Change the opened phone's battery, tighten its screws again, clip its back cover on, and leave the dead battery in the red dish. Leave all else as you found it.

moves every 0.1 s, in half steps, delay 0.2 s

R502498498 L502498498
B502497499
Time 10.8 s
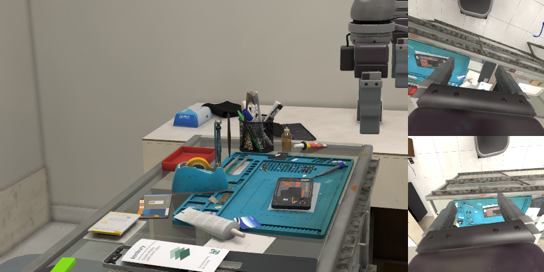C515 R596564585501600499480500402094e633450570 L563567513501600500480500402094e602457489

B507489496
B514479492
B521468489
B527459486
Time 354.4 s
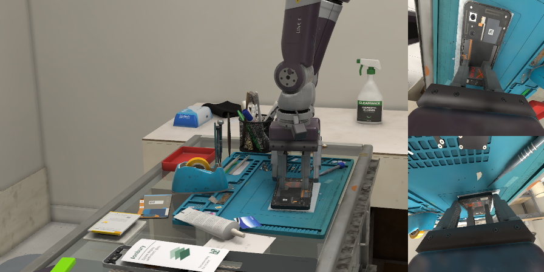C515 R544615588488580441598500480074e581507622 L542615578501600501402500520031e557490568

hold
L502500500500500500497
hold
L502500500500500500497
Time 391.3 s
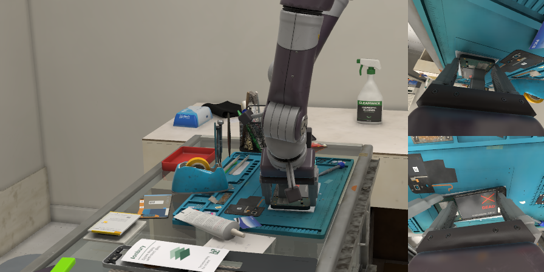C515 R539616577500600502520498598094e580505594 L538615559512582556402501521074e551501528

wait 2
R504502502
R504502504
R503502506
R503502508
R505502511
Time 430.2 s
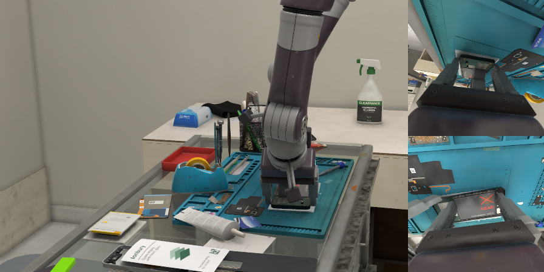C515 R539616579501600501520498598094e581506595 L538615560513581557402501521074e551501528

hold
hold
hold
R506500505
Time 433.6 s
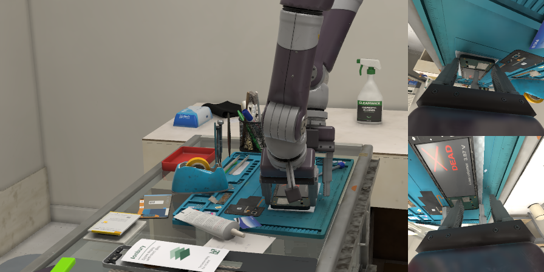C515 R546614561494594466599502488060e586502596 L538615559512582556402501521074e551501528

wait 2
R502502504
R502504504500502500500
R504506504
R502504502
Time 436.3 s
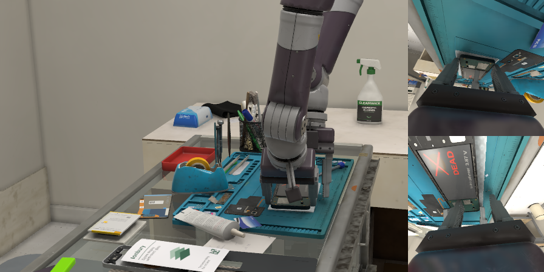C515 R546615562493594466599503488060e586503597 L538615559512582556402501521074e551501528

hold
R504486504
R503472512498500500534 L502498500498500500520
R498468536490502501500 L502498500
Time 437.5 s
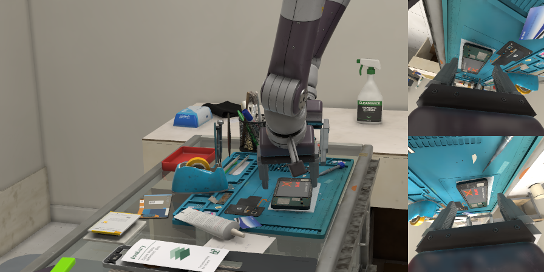C515 R545606590488580441598500480094e590502623 L537601556510588546401511500041e555487529

L497460514466448482500
L499460512469448487500
L499466510473452489500
L499474508481464494500
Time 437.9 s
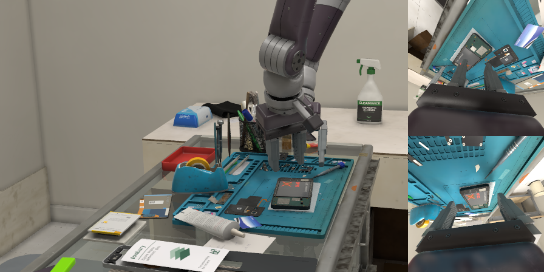C515 R545607591488580441598500480094e590503624 L536594559506595530408517465040e558475539

R502500500 L499484506486478497500
L502492502494490497500
L502496500498496498500
hold
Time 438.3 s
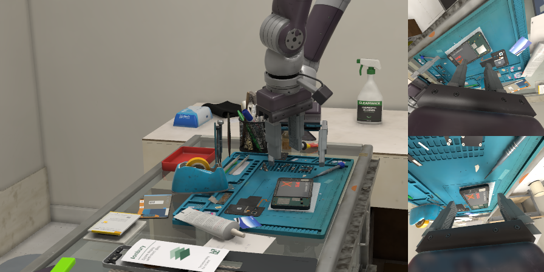C515 R545607591488580441598500480094e590504624 L536591560505598520416515447040e559470543

hold
L494492517498482498500
L484484539494460495500
L473476564493436491500
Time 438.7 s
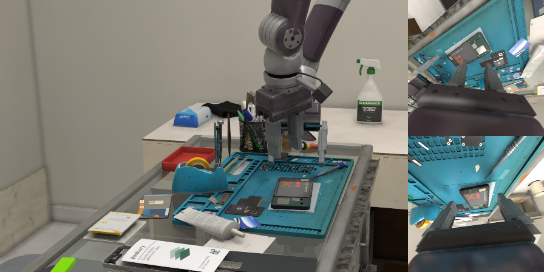C515 R545607591488580441598500480094e590503624 L535590561505598520419515443040e559470544

R502498502 L463470581491416489500
L460468590491404489500
L460470592491400489500
L460476590493400491500
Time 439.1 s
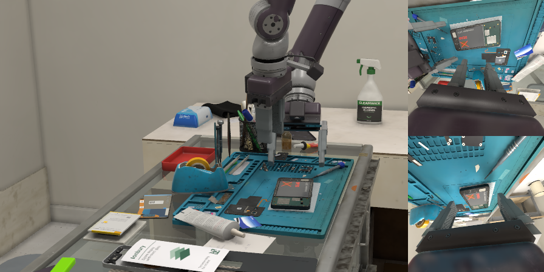C515 R545607591488580441598500480094e590503624 L528585576502599515463514408040e560468555

L461480588495402493500
L463486589494400495500
L462490591496400498500
L462494591496400498500
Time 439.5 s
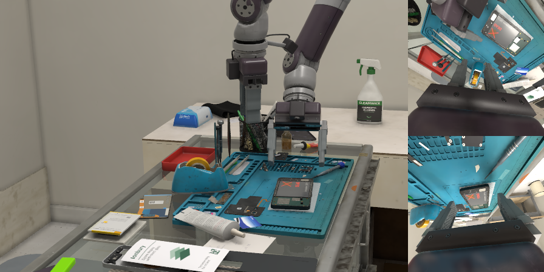C515 R545607591488580441598500480094e590503624 L519581595499600509533509406040e560472566

L463496587498402500500
L468500577498412502500
L471504563500426502500
L478512542502454502500
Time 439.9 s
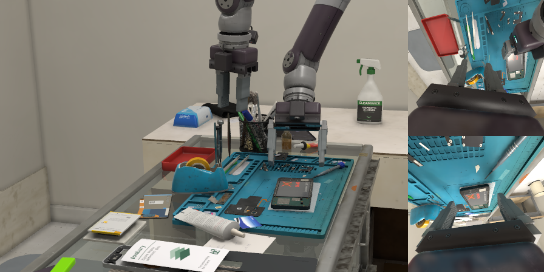C515 R545607591488580441598500480094e590503624 L511580613496600503585505447040e559482577

L484520520502478502500
L491514505
L498504500
hold
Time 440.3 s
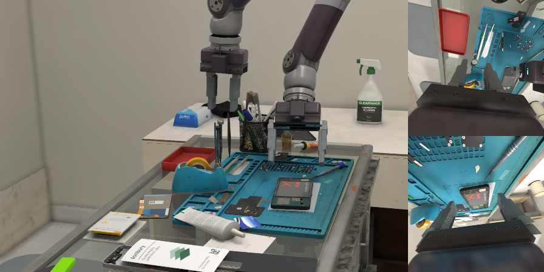C515 R545607591488580441598500480094e590503624 L507584619494600501594506467040e557490580

hold
hold
hold
hold
L500500496
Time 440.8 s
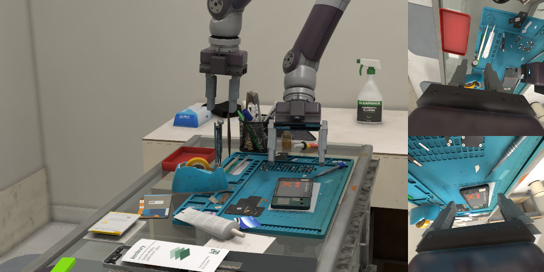C515 R545607591488580441598500480094e590503624 L507584619494600502594506467040e557490580

hold
hold
hold
R501508492 L502508496500500498500
R500516484 L500520496501500494500
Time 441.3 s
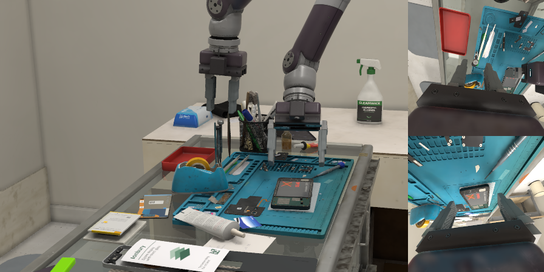C515 R545607591488580441598500480094e590503624 L507584618494600502594506467040e557490580

R498522482 L498528496
R497524486 L498526496500500496500
R499522490 L500522498
R502518496 L502518498
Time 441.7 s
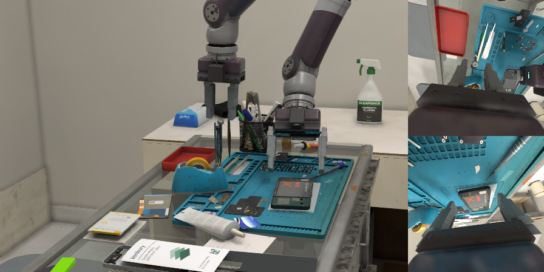C515 R544612588488580441598499480094e588508623 L507589618498600502594503467040e555495580

R504510498
hold
hold
R500498500500500500474 L502500498500500500460
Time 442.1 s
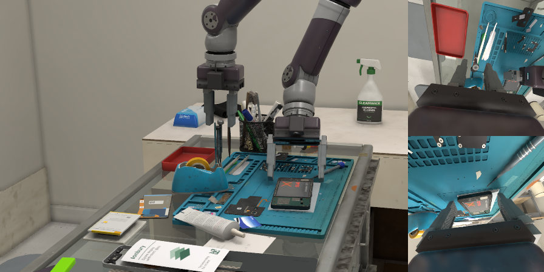C515 R544614588488580441598500480094e588510622 L507591618498600502594503467040e554496581

hold
hold
hold
hold
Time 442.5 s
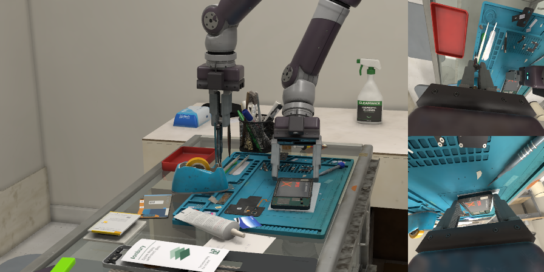C515 R544614588488580441598500480074e588510622 L507592618498600502594502467014e554497581

hold
hold
hold
R502498498
R502498496
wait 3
L502486500
L506474499
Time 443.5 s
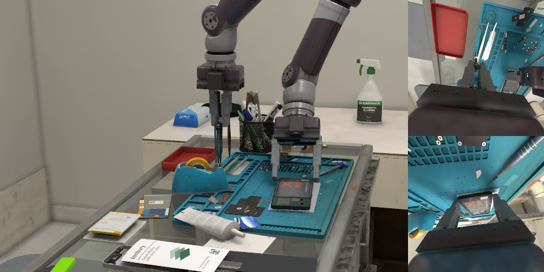C515 R544614587488580441598499480074e588510622 L507592618498600502594502467014e554497581

L521464494
L538460482500504500500
L549464457502522498500
L549474431504542498500
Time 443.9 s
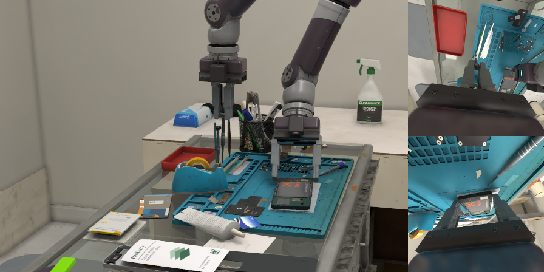C515 R544614587488580441598499480074e588510622 L510586616497600502594503466014e557489579

L538486409506562499500
L525492398508576499500
L519496395510580499500
L523498396512578501500
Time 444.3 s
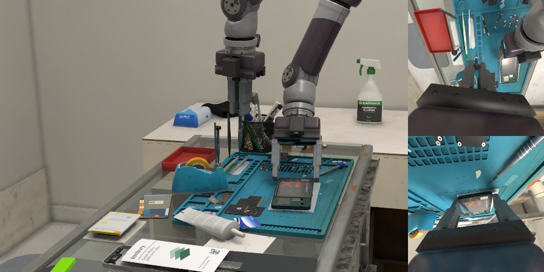C515 R544614587488580441598499480074e588510622 L518582600499600508573506432014e559475569

L533502399514572503500
L542504402515566506500
L550506407517560506500e499478434
L556506411517554508500e501484436
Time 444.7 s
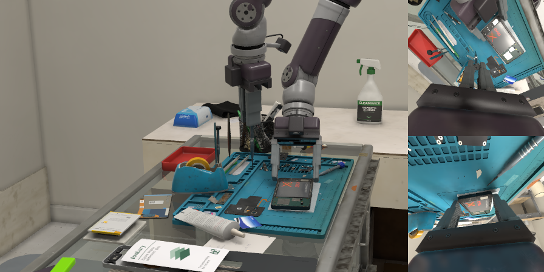C515 R544614587488580441598499480074e588510622 L523582579503598518529517406014e559469554

L555508417517548508500e503490436
L554510425517544508500e501498436
L542510442513532507500e499502450
L530512461510522505500e496508465
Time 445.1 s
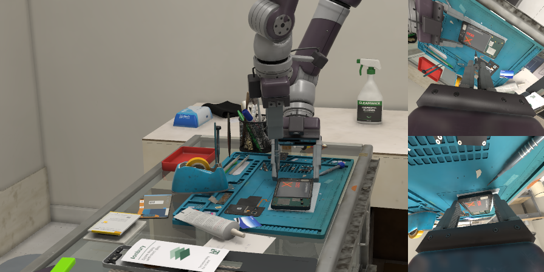C515 R544614587488580441598499480074e588510622 L535584560506595531490532406014e559466540

L518518480504512502500
L509518493
L504512500
hold
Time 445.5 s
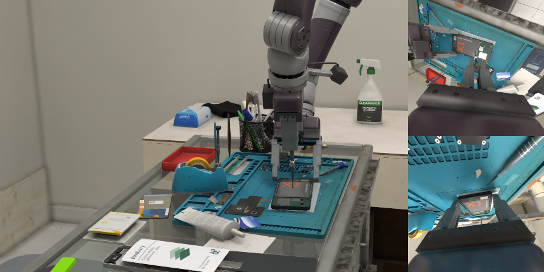C515 R544614587488580441598499480074e588510622 L538588556507594534483534408014e558468535

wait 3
L502498500
hold
hold
L502498502
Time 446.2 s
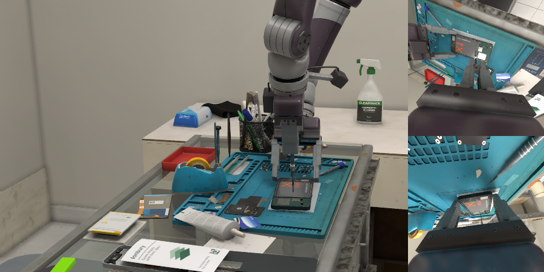C515 R544614587488580441598499480074e588510622 L538588556507594533483534408014e558469535

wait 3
L502502500500502500500
L500506500500504500500
L500508500
L502506502
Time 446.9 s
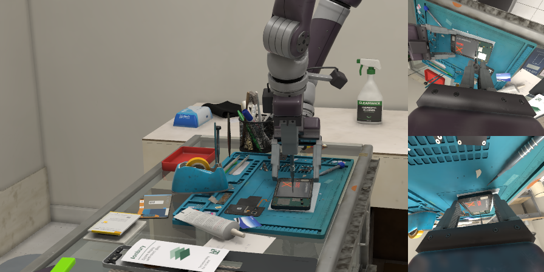C515 R544614587488580441598499480074e588510622 L538589556508594533481534408014e557470535

hold
L504500500
hold
hold
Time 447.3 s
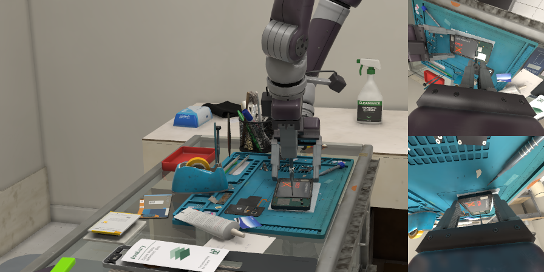C515 R544614587488580441598499480074e588510622 L537590556508594533481534408014e556471536

hold
L502500502
L502502502
hold
L504502500
hold
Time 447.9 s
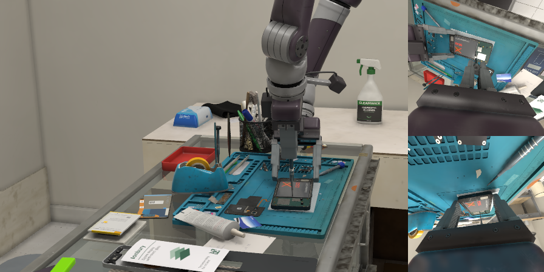C515 R544614587488580441598499480074e588510622 L537591556508594533481534408014e556471536

L504504500
hold
hold
hold
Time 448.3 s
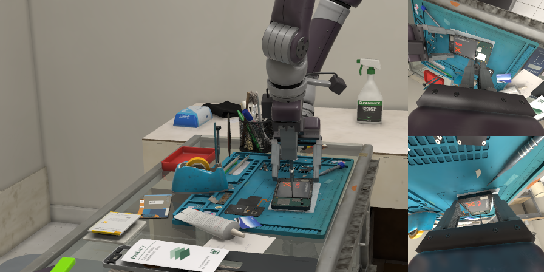C515 R544614587488580441598500480074e588510622 L537591556508594534481535408014e556471535

L502500502
L502498502
L502496502
L502496500
hold
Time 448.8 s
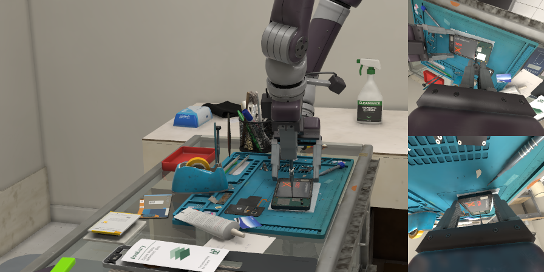C515 R544614587488580441598499480074e588510622 L537591556508594533481534408014e556471536

hold
L504500500
hold
L502502500
hold
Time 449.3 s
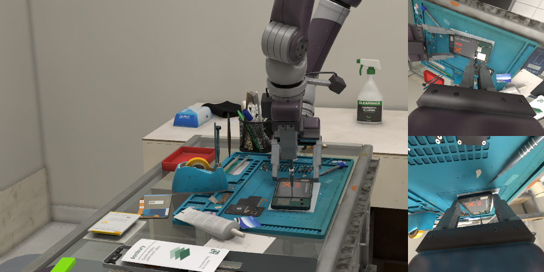C515 R544614587488580441598499480074e588510622 L537591556508594533481534408014e556471535

L504500502
hold
hold
hold
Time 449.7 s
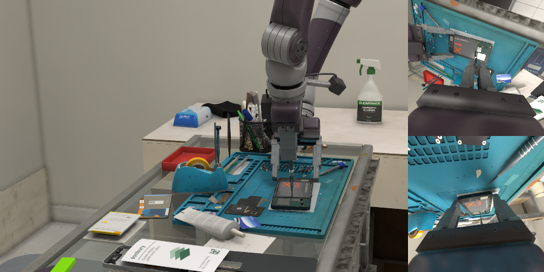C515 R544614587488580441598499480074e588510622 L537591556508594533481534408014e556472536

L502498500
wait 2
L504498504
hold
L504500504
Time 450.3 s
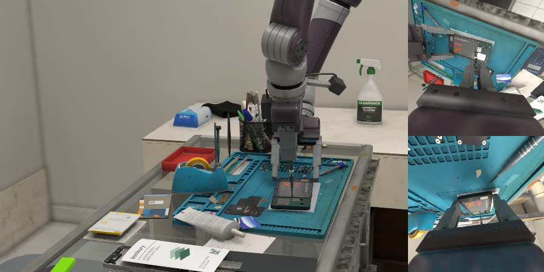C515 R544614587488580441598499480074e588510622 L537591556508594533481534408014e556472536

L504500504
hold
hold
hold
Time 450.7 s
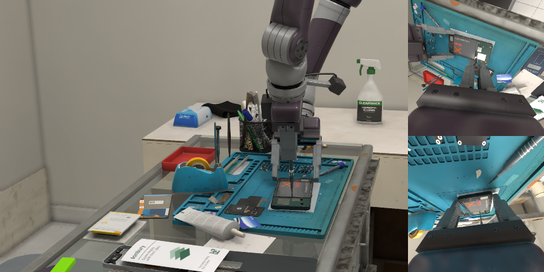C515 R544614587488580441598499480074e588510622 L537591556508594533481534408014e556472536

L504498504
hold
L504496504
hold
L504496502
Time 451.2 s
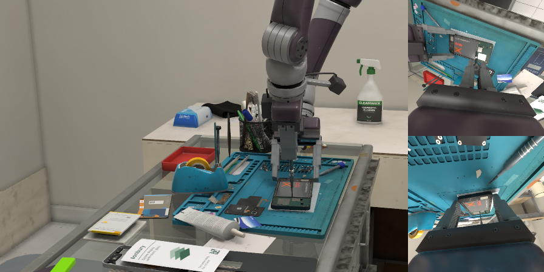C515 R544614587488580441598499480074e588510622 L537591557508594533481533408014e556471536

L502496502
hold
hold
L504496500
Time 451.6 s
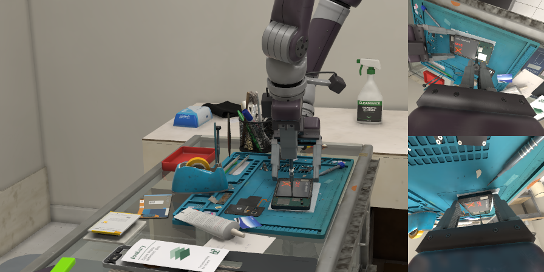C515 R544614587488580441598499480074e588510622 L537591557508594533481533408014e556471537

hold
hold
hold
L502496502
hold
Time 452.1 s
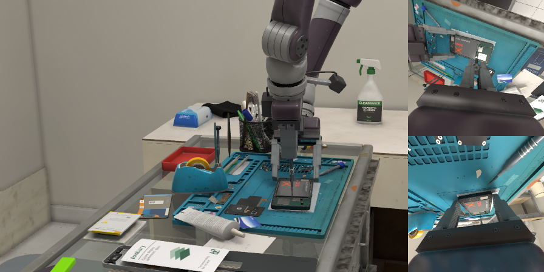C515 R544614587488580441598499480074e588510622 L537591557508594533481534408014e556471536

L502494502
hold
L504494502
hold
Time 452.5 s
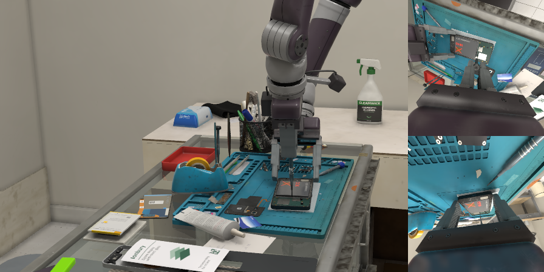C515 R544614587488580441598499480074e588510622 L537590557508594533481534408014e557470536

hold
L502496502
hold
hold
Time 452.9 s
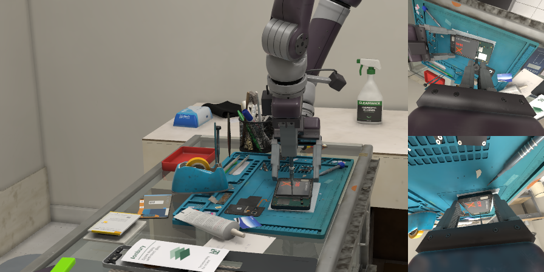C515 R544614587488580441598499480074e588510622 L537590557508594533481533408014e557470537

hold
L504496502
L502494502
L502494504
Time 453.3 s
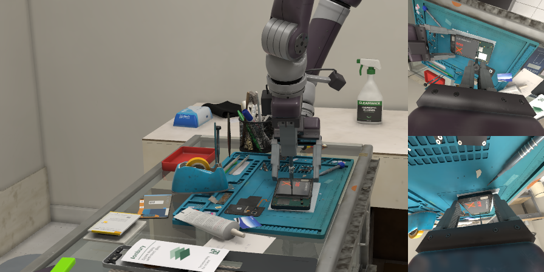C515 R544614587488580441598499480074e588510622 L537589557508594533481533408014e557470537

L502494502
L504494502
L504494502
hold
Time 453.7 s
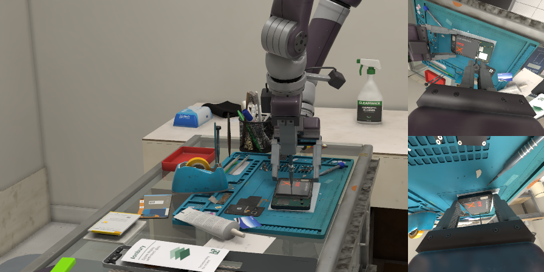C515 R544614587488580441598499480074e588510622 L537589557508594533481534408014e557469537

L502496500
L502494500
hold
hold
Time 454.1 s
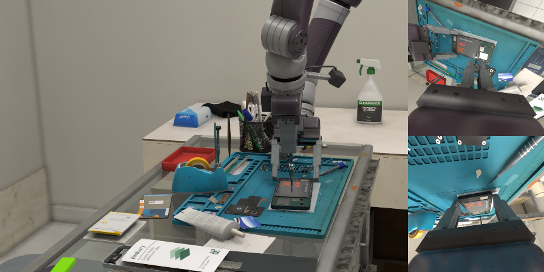C515 R544614587488580441598499480074e588510622 L537588557508594533481534408014e558469536

hold
R502498500500500502520 L502502500
L502504498
R501488492502500500500 L502506496
R498478482504500498478 L502506496
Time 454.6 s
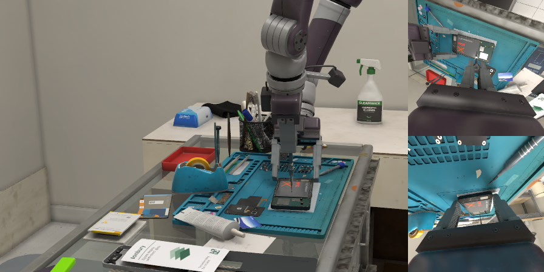C515 R544614587488580441598500480094e588510622 L537588557508594533481534408014e557469536

R497480474510500497500
R497492472516500498500 L502500498
R495496471518500498500
R497498472519500496500
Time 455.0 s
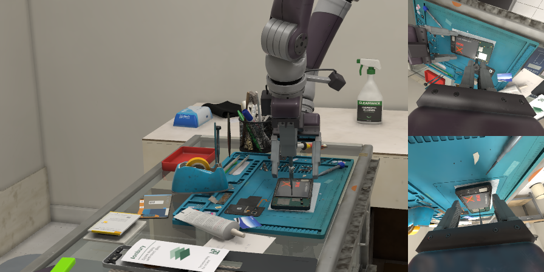C515 R543612582489584447598500480072e588506617 L537589557508594533481534408014e557470536

R497498474521500496500
R497498474521500496500
R497498474518500498500
R499498474518500498500
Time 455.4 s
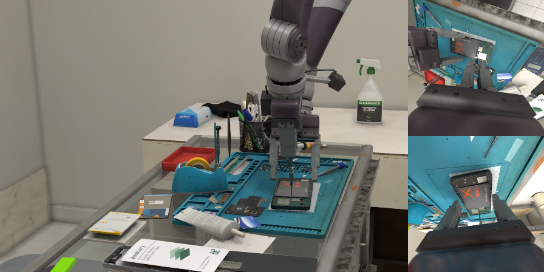C515 R541612576492591459598500480072e586503609 L537590556508594533481534408014e557470536

R499498474519500496500
R497498476519500496500
R498502482514500497500
R499506488510500499500
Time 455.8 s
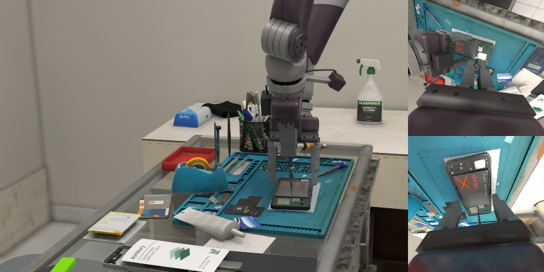C515 R541612571495596472598499480072e583501601 L537590556508594533481534408014e557470536

hold
hold
hold
hold
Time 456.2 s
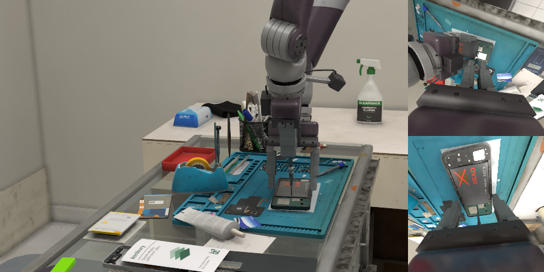C515 R540613569495597477598500480072e582502598 L537590556508594533481534408014e557470536

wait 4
R504498502
hold
hold
hold
